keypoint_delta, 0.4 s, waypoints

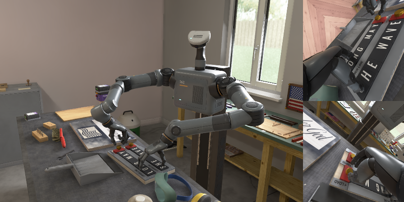R -177 597 1309, 0 100 0, 87 0 49, 28, tips 17 27 122, 26 71 124, 6 71 124, -13 40 66. L 8 630 1125, -2 100 -1, 99 2 16, 96, tips 18 9 122, 29 -106 123, 6 -107 125, -18 -107 121. Base. Camera 674, 0 27 96, 100 -1 0

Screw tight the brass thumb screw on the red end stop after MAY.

R499521499494500497507500505t500494501i500502500m500502501r500500501 L499507498504497503504502502t500499501m500501501
